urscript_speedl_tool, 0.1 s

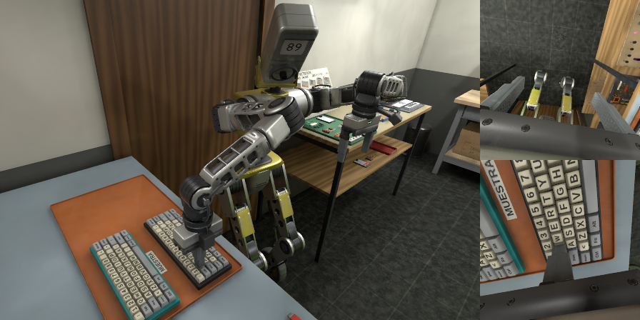R -78 571 514, 0 100 -1, 75 0 66, 0. L 358 376 768, 0 100 0, -82 0 -57, 110. Base. Camera 619, 2 47 88, 100 -4 0

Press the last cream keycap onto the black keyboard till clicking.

speedl(in_tool([0.000, 0.000, 0.045, 0.00, 0.00, 0.00]), a=5) # right
rq_move(255) # right
speedl(in_tool([0.000, 0.000, 0.000, 0.00, 0.00, 0.00]), a=5) # left
rq_move(0) # left
set_base([0.000, 0.000, 0.00])
